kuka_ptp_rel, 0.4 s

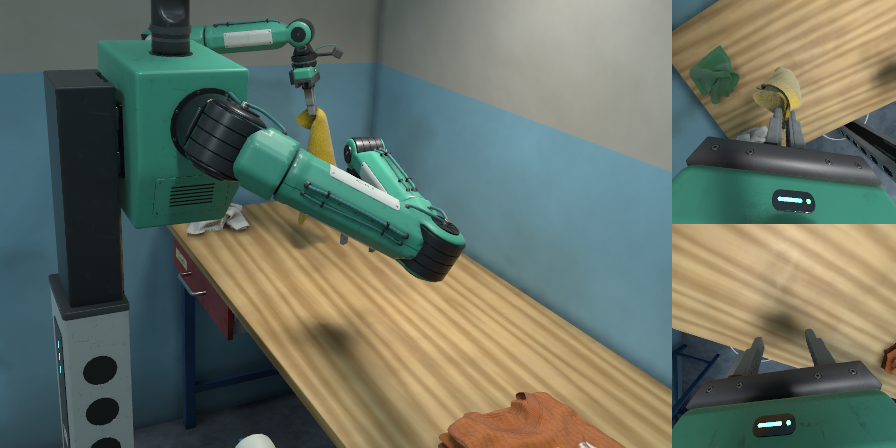R joints 61 26 -76 115 66 -102 49, 461 -53 1019, 0 -1 -100, 55 -84 1, 62. L joints 92 73 -83 105 94 -87 -5, 565 423 1202, 16 -13 -98, -61 -79 0, 7. Torso joints 780. Base. Camera -349 -1418 1696, 45 81 -37, 89 -46 6

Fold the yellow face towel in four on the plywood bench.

L: GRIP(4.7)
